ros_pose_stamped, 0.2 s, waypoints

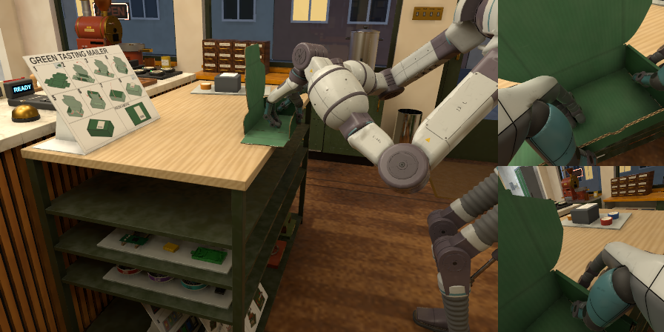R 762 -112 893, 59 32 -75, 50 -87 2, 5, tips 24 44 151, 29 74 153, 3 65 154. L 698 57 889, -18 -25 -95, -98 -1 19, 50, tips 22 -18 153, 30 -89 155, 7 -89 152. Base. Camera 469 1294 1240, 26 -88 -39, -96 -29 1
right_pose: {position: {x: 0.7615, y: -0.1116, z: 0.8933}, orientation: {x: -0.901, y: -0.246, z: -0.347, w: 0.081}}
right_gripper: {position: 0.0050}
right_thumb: {thumb_x: 0.0236, thumb_y: 0.0438, thumb_z: 0.1512}
right_index: {index_x: 0.0291, index_y: 0.0739, index_z: 0.1528}
right_middle: {middle_x: 0.0035, middle_y: 0.0646, middle_z: 0.1539}
left_pose: {position: {x: 0.6984, y: 0.0572, z: 0.8892}, orientation: {x: 0.712, y: -0.684, z: 0.021, w: 0.156}}
left_gripper: {position: 0.0503}
left_thumb: {thumb_x: 0.0224, thumb_y: -0.0181, thumb_z: 0.1533}
left_index: {index_x: 0.0296, index_y: -0.0890, index_z: 0.1548}
left_middle: {middle_x: 0.0068, middle_y: -0.0885, middle_z: 0.1519}
base: {forward: 0.0000, left: 0.0000, turn_left: 0.000}

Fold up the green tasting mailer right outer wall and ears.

right_pose: {position: {x: 0.7612, y: -0.1085, z: 0.8892}, orientation: {x: -0.894, y: -0.267, z: -0.355, w: 0.053}}
right_gripper: {position: 0.0000}
right_thumb: {thumb_x: 0.0236, thumb_y: 0.0627, thumb_z: 0.1442}
right_index: {index_x: 0.0296, index_y: 0.0644, index_z: 0.1493}
right_middle: {middle_x: 0.0064, middle_y: 0.0524, middle_z: 0.1472}
left_pose: {position: {x: 0.6966, y: 0.0580, z: 0.8810}, orientation: {x: 0.713, y: -0.682, z: 0.020, w: 0.163}}
left_gripper: {position: 0.0502}
left_thumb: {thumb_x: 0.0213, thumb_y: -0.0211, thumb_z: 0.1531}
left_index: {index_x: 0.0296, index_y: -0.0889, index_z: 0.1548}
left_middle: {middle_x: 0.0061, middle_y: -0.0938, middle_z: 0.1548}
base: {forward: -0.0001, left: 0.0002, turn_left: 0.000}
